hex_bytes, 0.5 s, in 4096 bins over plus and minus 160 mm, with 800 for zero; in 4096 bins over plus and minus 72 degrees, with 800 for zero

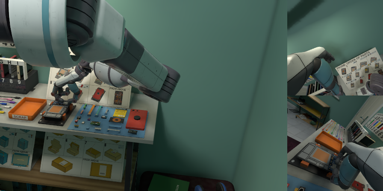R -317 673 1315, 0 100 1, -98 0 21, 7, tips 24 38 133, 27 78 136, 9 54 81. L -342 198 1368, 0 100 0, -2 0 -100, 119, tips 22 14 152, 30 -130 154, 6 -130 154. Camera 707, 3 42 91, 100 -7 0

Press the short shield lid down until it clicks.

7F877A7A0800800800F1F80080E8008017F17FF8007FF865800800800800800800000800800800800800800800800800
